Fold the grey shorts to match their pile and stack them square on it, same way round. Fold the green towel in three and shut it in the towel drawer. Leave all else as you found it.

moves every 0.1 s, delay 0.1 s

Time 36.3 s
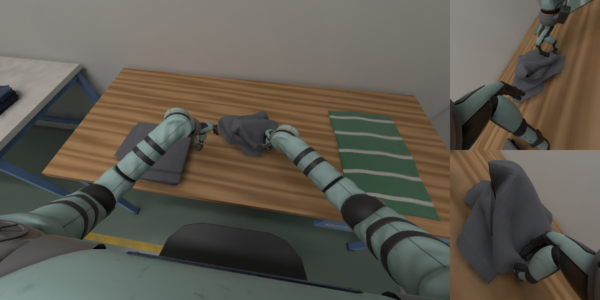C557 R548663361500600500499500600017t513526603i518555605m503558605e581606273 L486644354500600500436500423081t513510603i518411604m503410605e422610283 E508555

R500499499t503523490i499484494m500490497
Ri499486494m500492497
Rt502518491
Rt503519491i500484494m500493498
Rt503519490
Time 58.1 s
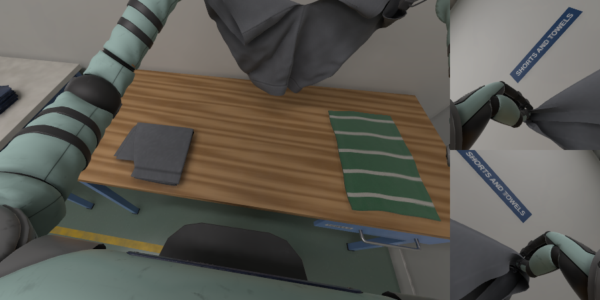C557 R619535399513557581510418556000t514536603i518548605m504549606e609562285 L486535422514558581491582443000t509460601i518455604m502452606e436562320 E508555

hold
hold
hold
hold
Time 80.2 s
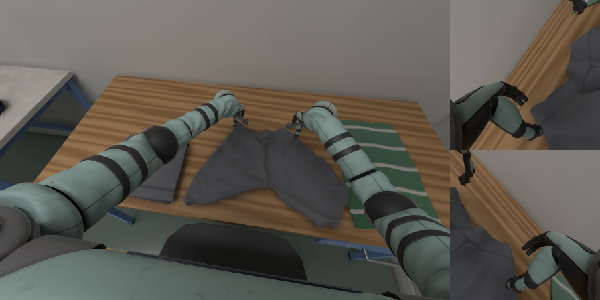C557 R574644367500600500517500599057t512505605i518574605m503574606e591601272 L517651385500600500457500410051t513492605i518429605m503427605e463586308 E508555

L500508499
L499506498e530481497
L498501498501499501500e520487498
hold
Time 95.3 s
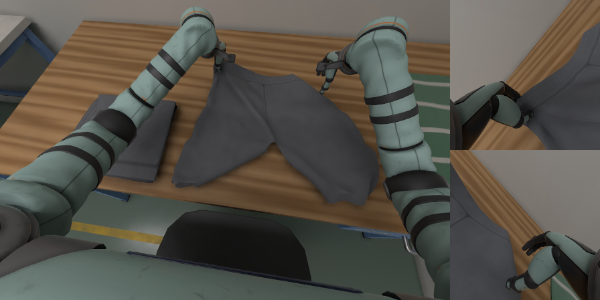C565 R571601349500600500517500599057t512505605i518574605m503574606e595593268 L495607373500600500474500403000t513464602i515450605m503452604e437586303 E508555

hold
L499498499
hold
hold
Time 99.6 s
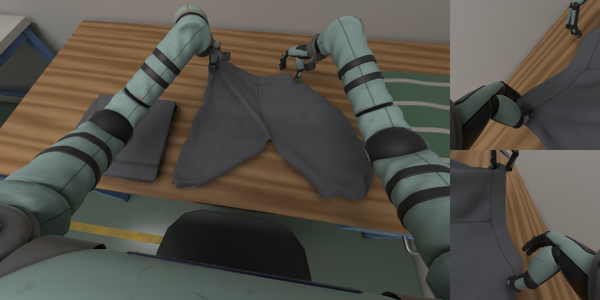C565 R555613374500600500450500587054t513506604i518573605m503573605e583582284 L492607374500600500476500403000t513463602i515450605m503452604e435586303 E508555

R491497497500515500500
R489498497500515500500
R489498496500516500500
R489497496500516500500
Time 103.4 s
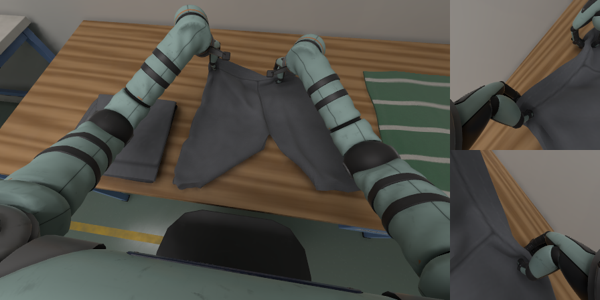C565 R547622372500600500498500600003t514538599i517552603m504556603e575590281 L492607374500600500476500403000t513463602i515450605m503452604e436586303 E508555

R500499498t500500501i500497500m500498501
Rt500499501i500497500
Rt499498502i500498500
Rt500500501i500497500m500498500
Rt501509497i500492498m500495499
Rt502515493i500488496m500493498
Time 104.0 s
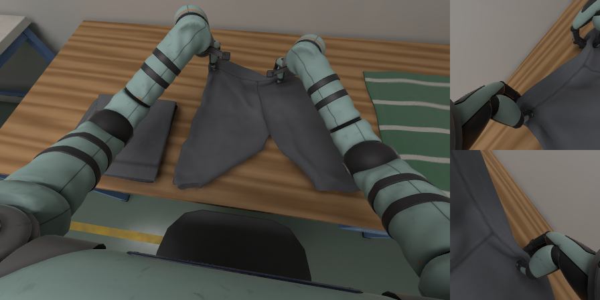C565 R547622372500600500498500600004t514535601i517551604m504554604e575590281 L492607374500600500476500403000t513463602i515450605m503452604e436586303 E508555

Rt502519490i499485494m500491497
Rt502520489i499484493m500492497
hold
Rt503521489m501492497
Ri499483493
hold
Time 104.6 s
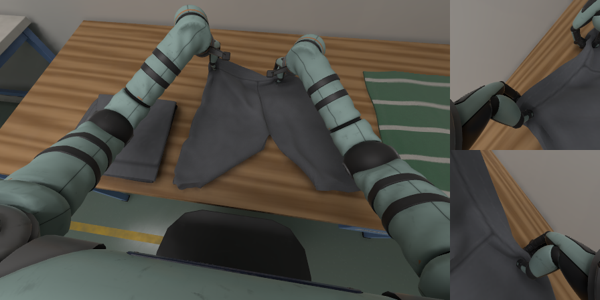C565 R547622372500600500498500600001t514537601i517550604m503551604e575590281 L492607374500600500476500403000t513463602i515450605m503452604e436586303 E508555

hold
Ri503483493m500492497
hold
R500498498
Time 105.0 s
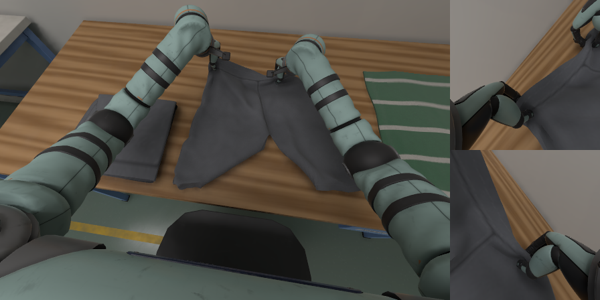C565 R547622372500600500498500600001t513537601i515550604m504550604e575590281 L492607374500600500476500403000t513463602i515450605m503452604e436586303 E508555

R500493498t503522489
R500488498m500492496 L500497499
R500485498t502522488i500482492m500491496 L500496498
R501484497t502522488 L500495497
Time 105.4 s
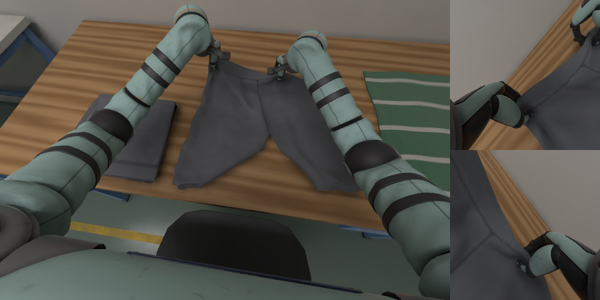C565 R547620372500600500498500600000t515537602i517550604m504550604e575589281 L492607374500600500476500403000t513463602i515450605m503452604e435586303 E508555

R501483497 L501495497
R501483497t501523488i494484493m500492497 L501495498
R501482496t501523487 L500494498
R501481495501501500500i494484493 L500493497501499500500
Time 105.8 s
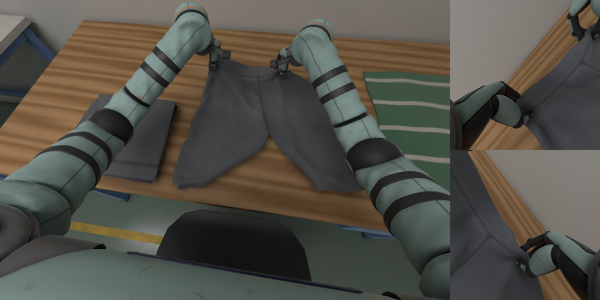C565 R547612371500600500498500600000t515537602i521549604m503547604e576588282 L493605374500600500476500403000t513463602i515450605m503452604e436586303 E508555

R501480495503503500500t502523487i497481492m501492497 L501491496503498500500
R501480493504504500500 L501489495504498499500
R501479492504504500500t501524486m501492496 L501487495504498499500
R501478492505505500500i498480491m501492496 L501484495504498499500e498497502
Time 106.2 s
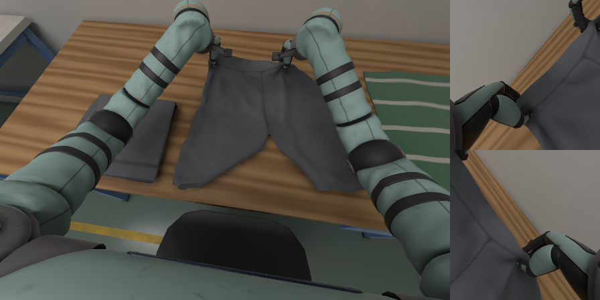C565 R548605369500600504502496600000t514537602i519549605m503546604e577588281 L493602373501600504478504403000t513463602i515450605m503452604e435586302 E508555

R501477491505505500500 L501481495504498499500
R501476490504504499500 L501479494504497499500
R502475489504504499500 L501477493505497500500
R502474488504505500500 L501475493505498500500
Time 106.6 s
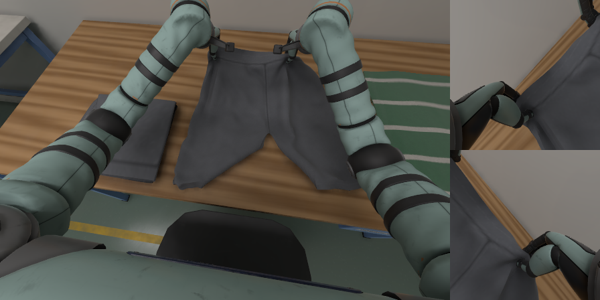C565 R548594365502599512509488599000t514537602i517550605m503546604e577590280 L494594371502599511482511402000t513463602i515450605m503452604e435585303 E508555

R501473487504505500500 L501474493504498499500
R501479490503503499500 L501479494503498499500
R500489495
R500496498500501500500
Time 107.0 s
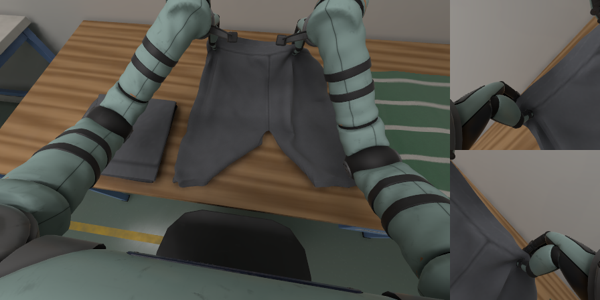C565 R549585361503599517515483597000t514537602i517550605m503546604e576590280 L494585369503599517485517403000t513463602i515450605m503452604e436584304 E508555

R500499499
L500498499
hold
hold
R500497498
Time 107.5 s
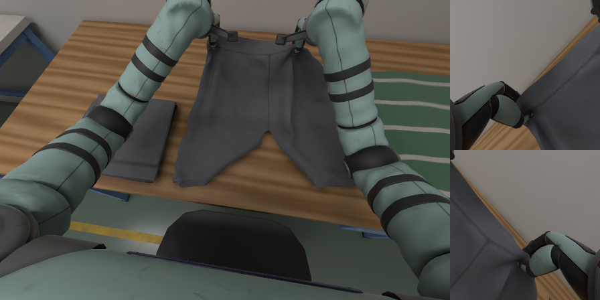C565 R549585361503599517515483597000t514537602i517550605m503546604e575590280 L494585369503599517485517403000t513463602i515450605m503452604e436584304 E508555

hold
hold
hold
R505504505498500496500 L506504505499500500500
R510510511496500493500 L511511512497500501500
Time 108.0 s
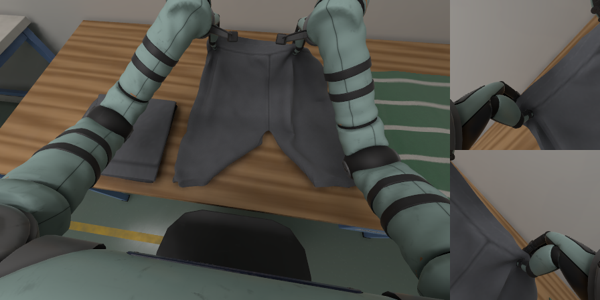C565 R549584361503599517515483597000t514537602i517550605m503546604e575590280 L494585369503599517485517403000t513463602i515450605m503452604e436584304 E508555

R510512513496500492500 L510513513496500501500
R507512512496500492500 L507513511497500500500
R504513507495501491500 L505512507497500500500
R501513504495501492500 L502513504497500500500
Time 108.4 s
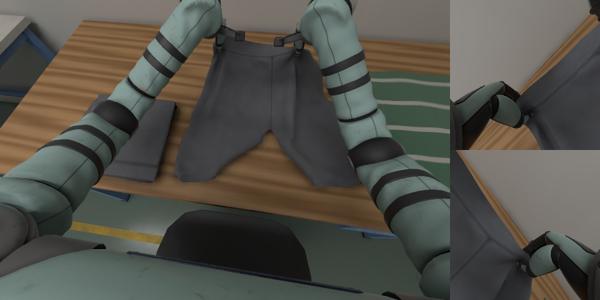C565 R553591366514598510514488598000t514537602i517550605m503546604e576586283 L498591374501599511485511402000t513463602i515450605m503452604e440582305 E508555

R497515501497500496500 L498514501497500500500
R494515499498500499500e499500500 L495515499497500500500
R491516497497501500500e497501501 L491515498498500500500
R487517497497501501500e492502500 L487516497498500500500
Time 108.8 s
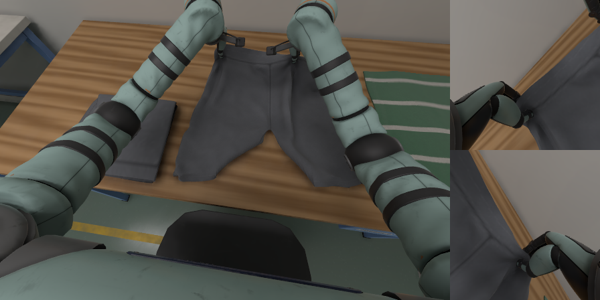C565 R553598368522598504514493599000t514537602i517550605m503546604e575586284 L498598375501600506485506401000t513464602i515450605m503452604e441583305 E508555

R484517497498500501500 L484516496497500501500
R483517496498500500500 L483515496497500501500
R483516495497501500500 L484514496497500500500
R484515496497501501500e494499502 L484512496498500500500
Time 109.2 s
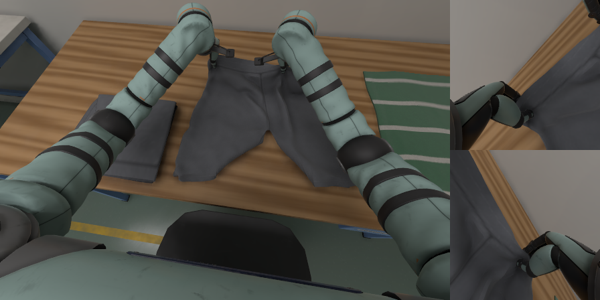C565 R546606367521598499515497599000t514537602i517550605m503546604e571588283 L491606374500600502485502401000t513464602i515450605m503452604e436586302 E508555

R485513495499500504500e502498501 L485511495
R487512494501500508500e504503497 L486510495499500500500
R487511493502500509500 L487508494
R487510493501500509500 L487508493
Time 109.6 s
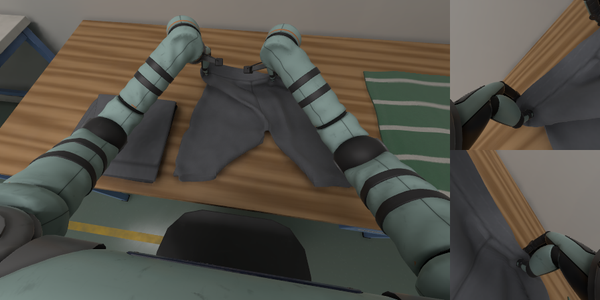C565 R540612365517598497515500599000t514537602i517550605m503546604e570588283 L485611373500600500485500401000t513464602i515450605m503452604e430589299 E508555

R487509493501500510500 L486507493
R488509493501500509500t503525486 L487505493
R493505495501500505500 L492502495
hold
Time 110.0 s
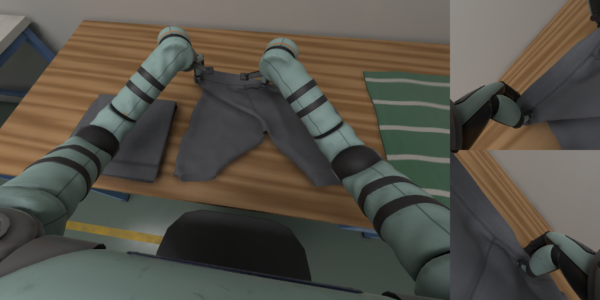C565 R534618363503600499515500599000t514537602i517550605m503546604e570593280 L479615371500600499485500401000t513464602i515450605m503452604e425592296 E508555

L500499499
hold
Ri499479490
hold
hold
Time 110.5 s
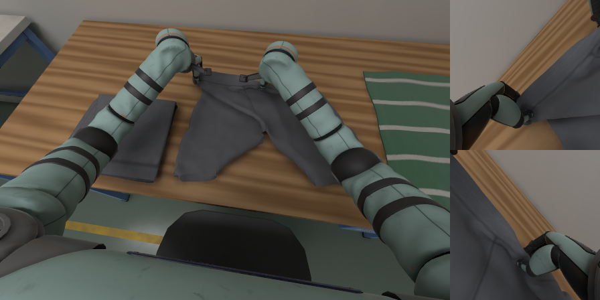C565 R532619362500600500515500599000t514538602i518550605m503546604e570593279 L478616370500600499485499401000t513464602i515450605m503452604e424592296 E508555

R500499499
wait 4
R501499499t501518491i498484493m500494497
Rt499503499i498493498m500500499
R500499499t498490502i498502500m500506501
Rt498488502i498503500m501506501
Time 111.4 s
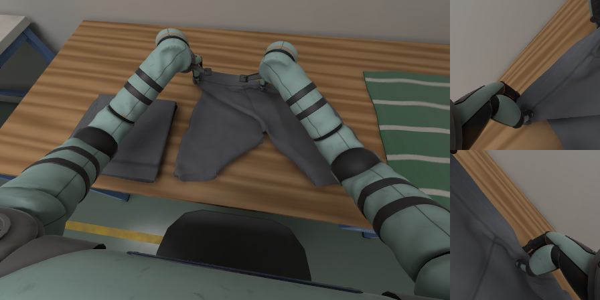C565 R533619363500600500515500599000t515536603i519550605m503547604e570593279 L478616370500600499485499401000t513464602i515450605m503452604e424592296 E508555

R500499499t498488501i499503500m501506501
Rt499492501i499503500m500503501
Rt500498500m500501500
Rt500498500i500503500m500502500
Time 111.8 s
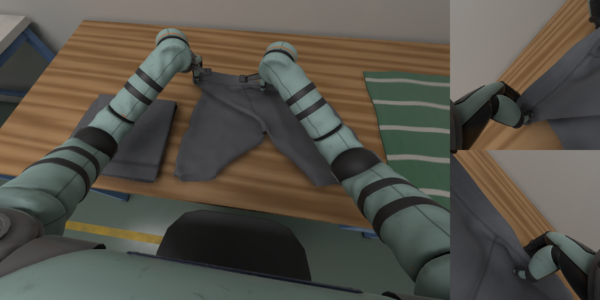C565 R532619363500600500515500599017t512524605i517553605m504553605e570593279 L478616370500600499485499401000t513464602i515450605m503452604e424592296 E508555

Rm500503500
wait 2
Rt500498500i500502500m500502500
Rt500496500i500504500m500503500
Ri500503500
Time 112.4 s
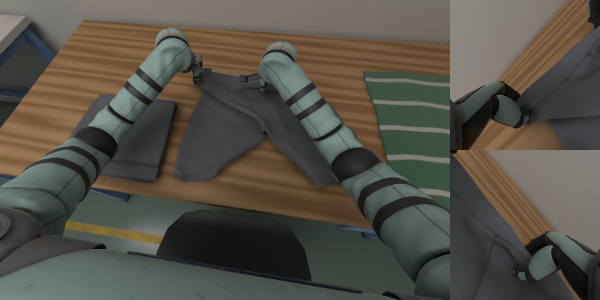C565 R532619363500600500515500599021t512523604i518556605m504557605e570593279 L478616370500600499485499401000t513464602i515450605m503452604e424592296 E508555

hold
Rt500498500i500501500m500502500
R500499499t500496500i500504500m500504500
hold
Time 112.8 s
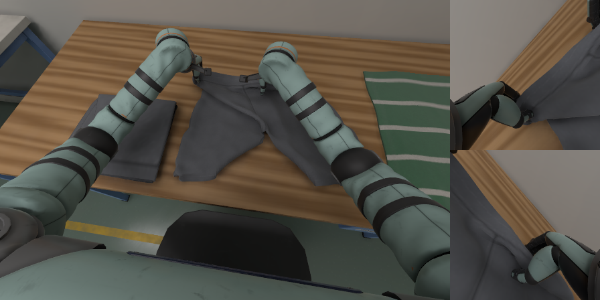C565 R532619363500600500515500599028t512519604i518560605m504560605e570593279 L478616370500600499485499401000t513464602i515450605m503452604e424592296 E508555

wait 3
Rt501498500i500502500m500502500
Rt501496500i500503500m500504500
Rm500503500
Rt500498500
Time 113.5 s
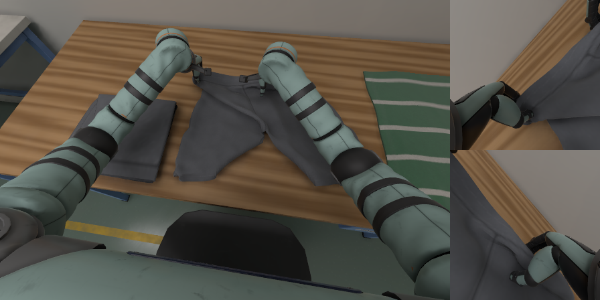C565 R532619363500600500515500599037t513514604i518565605m504565606e570593279 L478616370500600499485499401000t513464602i515450605m503452604e424592296 E508555

Rt500498500i500502500m500502500
Rt500496500i500504500m500504500
hold
hold
R501497498t500498500i500502500m500502500
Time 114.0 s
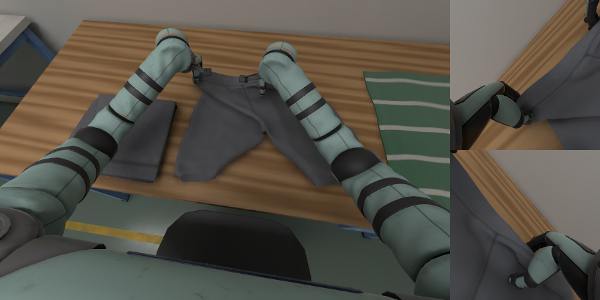C565 R532619363500600500515500599046t513510604i518569605m503569606e570593279 L478616370500600499485499401000t513464602i515450605m503452604e424592296 E508555

R502488498t500498500
R504479498t500498500i500502500m500502500
R506474498t500497500i500502500m500502500 L501498499
R507473498t500498500i500502500
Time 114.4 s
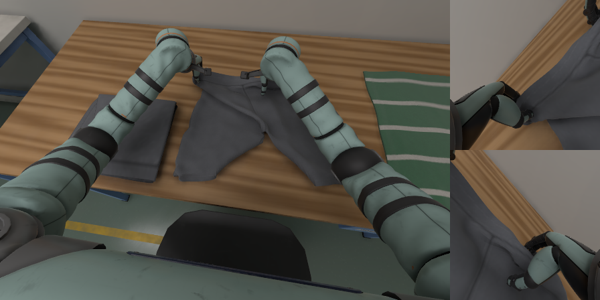C565 R533615362500600500515500599051t513508604i518571605m503571606e570593280 L478616370500600499485499401000t513464602i515450605m503452604e424592296 E508555

R510480497500498500500
R513488496500496500500
R517491494500495500500
R521492492500496500500e519500496 L500498499
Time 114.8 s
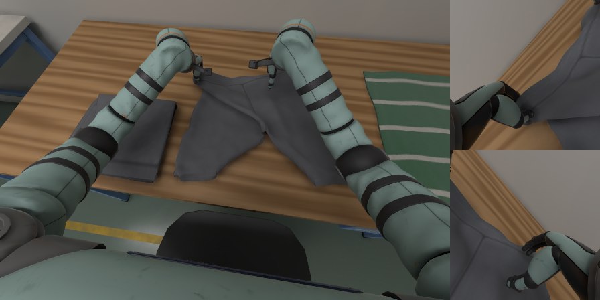C565 R537607362500600500513500599054t513506604i518573605m503572606e572591280 L478616370500600499485499401000t513464602i515450605m503452604e425592296 E508555

R524493490500496500500
R528494489500495500500
R532494488500495500500
R535495487499496500500
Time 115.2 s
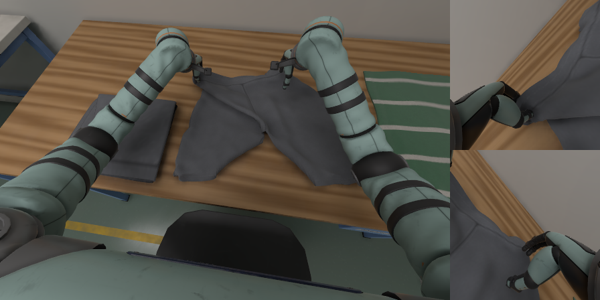C565 R548604358500600501505499600054t513506604i518573605m503572606e582593276 L478616370500600499485499401000t513464602i515450605m503452604e424592296 E508555

R538497485499496500500
R537498485500496500500
R523498491
hold
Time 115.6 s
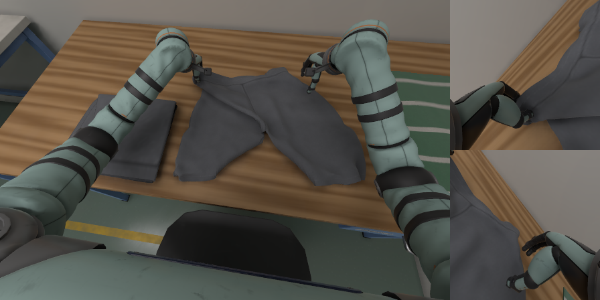C565 R564603351500600500499500600054t513506604i518573605m503572606e593594269 L478616370500600499485499401000t513463602i515450605m503452604e424592296 E508555

hold
R499498499
hold
R499498500500499500500
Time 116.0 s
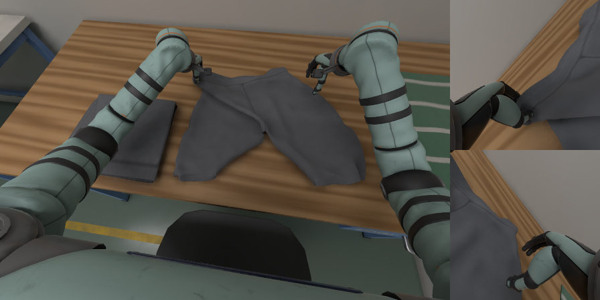C565 R566603351500600500498500600054t513506604i518573605m503572606e594594268 L478616370500600499485499401000t513463602i515450605m503452604e424592296 E508555

R495499509500496500500
R491499519500493500500
R489499522500492500500
R489499522500492500500
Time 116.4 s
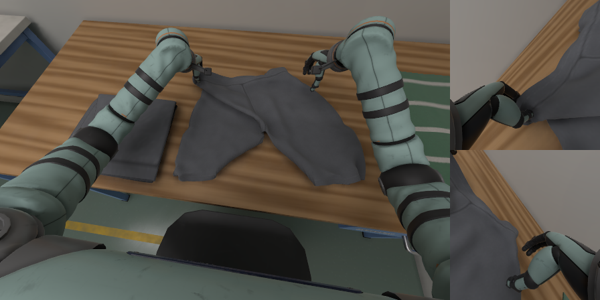C565 R564603356500600500493500600054t513506604i518573605m503572606e592592272 L478616370500600499485499401000t513463602i515450605m503452604e424592296 E508555

R490499521501492500500
R490499519501492500500
R491500517501493500500
R491500517501493500500
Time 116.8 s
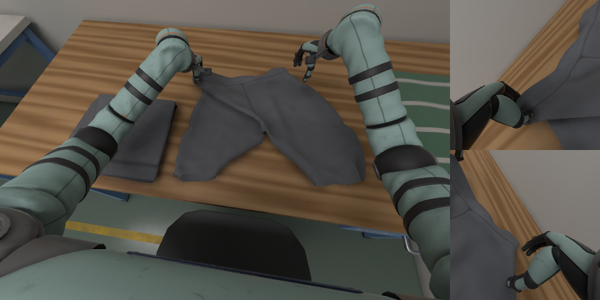C565 R560604365500600499480501598054t513506604i518573605m503572606e588587278 L478616370500600499485499401000t513463602i515450605m503452604e424592296 E508555

R490502517501493500500
R490504516501495500500
R491506516501496500500
R491508515501496500500
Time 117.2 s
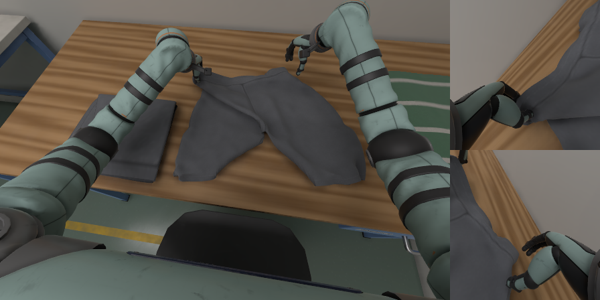C565 R556605372500600499472500596054t513506604i518573605m503572606e583582284 L478616370500600499485499401000t513463602i515450605m503452604e424592296 E508555

R493509511501496500500
R495509506500496500500
R497509503500497500500
R499510500
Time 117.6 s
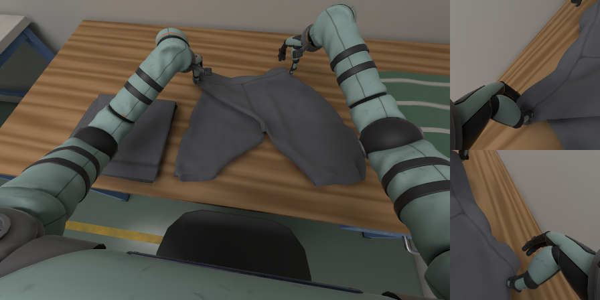C565 R553610379500600499465501594054t513506604i518573605m503572606e578578287 L478616370500600499485499401000t513463602i515450605m503452604e424592296 E508555

R500510499
R500510498
R500511498
R500512499
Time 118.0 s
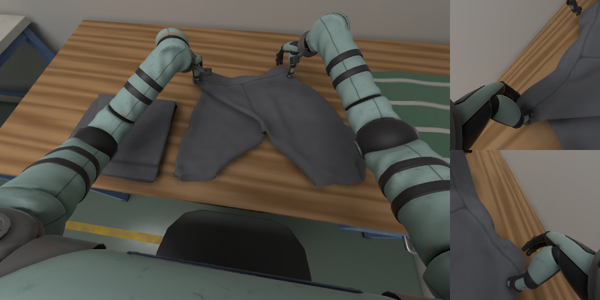C565 R552616379500600500464500593054t513506604i518573605m503572606e577579287 L478616370500600499485499401000t513463602i515450605m503452604e424592296 E508555

R500512499
R500511498
R500506498
Rm500501500
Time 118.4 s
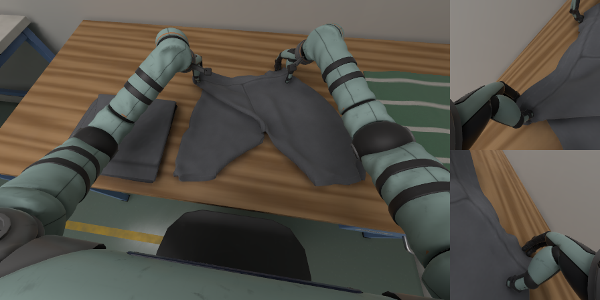C565 R552621380500600500464500593054t513506604i518573605m503572605e576581287 L478616370500600499485499401000t513463602i515450605m503452604e424592296 E508555

hold
hold
Rt500505500i500498500m500499500
Rt501516499i500491500m500495500
Rt502527496i499484498m500491499
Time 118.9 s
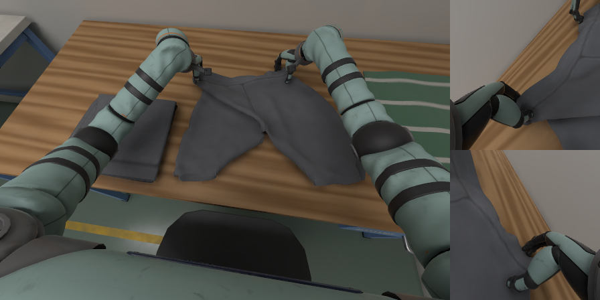C565 R552622380500600500464500593054t512506604i518573605m503572605e576581287 L478616370500600499485499401000t513463602i515450605m503452604e425592296 E508555

Rt502527495i499482498m500490499
Rt502522494i500485497m500489498
Rt500508499i500492499m500492500
Rt500500501i500497500
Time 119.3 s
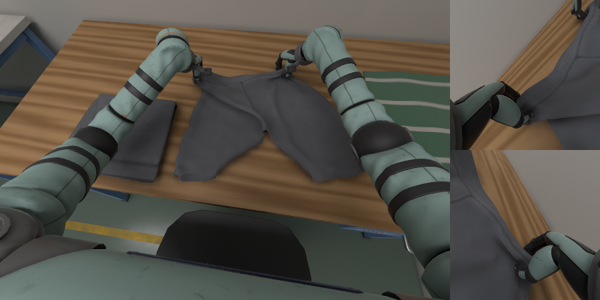C565 R552622380500600500464500593015t514531601i517556604m503562604e576581287 L478616370500600499485499401000t513463602i515450605m503452604e425592296 E508555

Rt499494503i500502501m500500501
Rt499486503i500508501m500505501
Rt499482503i501512502m500508502
R500500498t499483502i501511501m500508501
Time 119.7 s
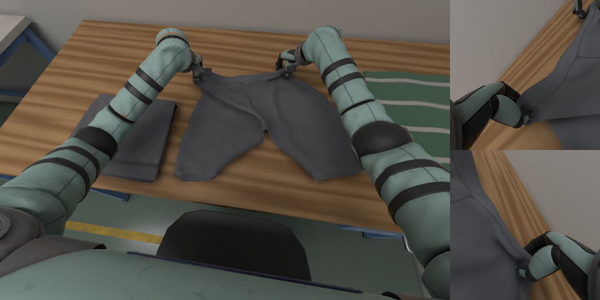C565 R552622380500600500464500593015t513529602i517555604m503558604e576581287 L478616370500600499485499401000t513463602i515450605m503452604e425592296 E508555

Rt499485501i501509501m500506501
Rt500488500i500506500m500504500
Rt500490500m500503500
Rt500499500i500499500m500499500
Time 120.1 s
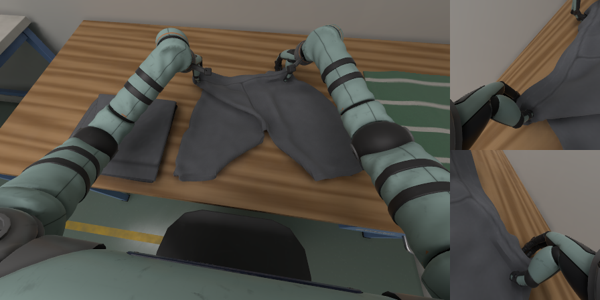C565 R552622380500600500464500593040t512513604i518566605m503566605e576581287 L478616370500600499485499401000t513463602i515450605m503452604e425592296 E508555

Rt500508500i500496500
Rt501521497i500489498m500494499
Rt503531492i499482496m500491498
Rt503532489i499481495m500489497
